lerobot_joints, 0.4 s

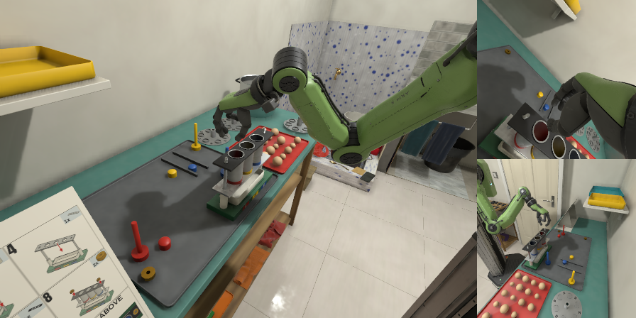R joints 16 27 125 -107 25, 490 -338 246, 0 -20 -98, 88 -46 10, 26, tips 16 29 123, 23 70 125, 6 70 124, -10 40 65. Torso joints 800. Base. Camera 514 233 545, -7 -84 -55, -100 3 7
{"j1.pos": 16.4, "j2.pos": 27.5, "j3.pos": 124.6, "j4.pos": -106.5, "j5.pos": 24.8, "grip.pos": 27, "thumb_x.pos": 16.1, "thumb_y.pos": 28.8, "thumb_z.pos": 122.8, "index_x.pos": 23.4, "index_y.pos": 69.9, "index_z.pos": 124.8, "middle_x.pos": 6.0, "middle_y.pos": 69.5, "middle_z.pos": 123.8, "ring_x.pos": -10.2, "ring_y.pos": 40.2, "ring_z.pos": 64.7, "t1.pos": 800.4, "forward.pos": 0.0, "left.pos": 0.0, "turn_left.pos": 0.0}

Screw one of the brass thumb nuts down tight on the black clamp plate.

{"j1.pos": 19.0, "j2.pos": 14.7, "j3.pos": 114.0, "j4.pos": -97.6, "j5.pos": 10.7, "grip.pos": 43, "thumb_x.pos": 15.1, "thumb_y.pos": 18.9, "thumb_z.pos": 124.0, "index_x.pos": 24.0, "index_y.pos": 75.2, "index_z.pos": 124.9, "middle_x.pos": 6.0, "middle_y.pos": 75.2, "middle_z.pos": 125.0, "ring_x.pos": -10.0, "ring_y.pos": 40.2, "ring_z.pos": 66.0, "t1.pos": 800.5, "forward.pos": 0.0, "left.pos": 0.0, "turn_left.pos": 0.0}
